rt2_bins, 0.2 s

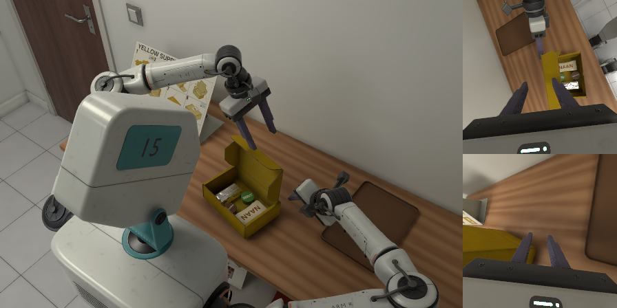R 531 -132 60, 37 49 -79, -6 -84 -55, 40. L 534 9 259, 17 -32 -93, -92 28 -26, 65. Base. Camera -214 -386 1064, 58 38 -72, 56 -83 0

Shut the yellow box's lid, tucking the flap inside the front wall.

0 128 128 128 128 128 128 175 123 128 118 129 132 128 126 128 128 128
